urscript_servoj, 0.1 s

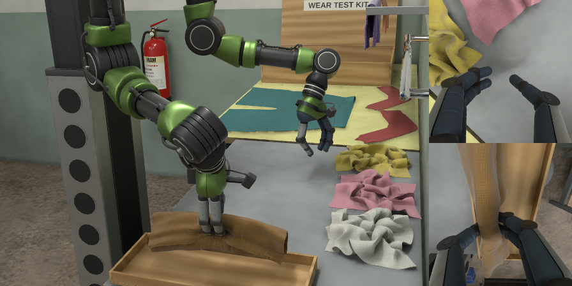R joints 37 -12 96 31 -111 51, 314 -327 896, 0 0 -100, 11 -99 0, 4, tips 0 -27 144, 12 -5 144, -12 -5 144. L joints 8 -1 83 27 -104 41, 431 217 877, 14 0 -99, -65 -76 -9, 29, tips 0 24 146, 12 -22 146, -12 -22 147. Torso joints 824. Base. Camera 628 -1185 1405, -32 89 -34, 95 32 -5
servoj([0.6378, -0.2034, 1.6738, 0.5336, -1.9366, 0.8932]) # right
rq_move(246) # right
set_thumb([0.000, -0.027, 0.144]) # right
set_index([0.012, -0.005, 0.144]) # right
set_middle([-0.012, -0.005, 0.144]) # right
servoj([0.1334, -0.0100, 1.4402, 0.4703, -1.8227, 0.7173]) # left
rq_move(197) # left
set_thumb([0.000, 0.024, 0.146]) # left
set_index([0.012, -0.022, 0.146]) # left
set_middle([-0.012, -0.022, 0.147]) # left
set_torso([0.824])
set_base([0.000, 0.000, 0.0000])

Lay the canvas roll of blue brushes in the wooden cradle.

servoj([0.7005, -0.1836, 1.6544, 0.5364, -1.9341, 0.9004]) # right
rq_move(255) # right
set_thumb([0.000, -0.025, 0.144]) # right
set_index([0.012, -0.007, 0.143]) # right
set_middle([-0.012, -0.007, 0.144]) # right
rq_move(196) # left
set_index([0.012, -0.023, 0.147]) # left
set_middle([-0.012, -0.023, 0.147]) # left
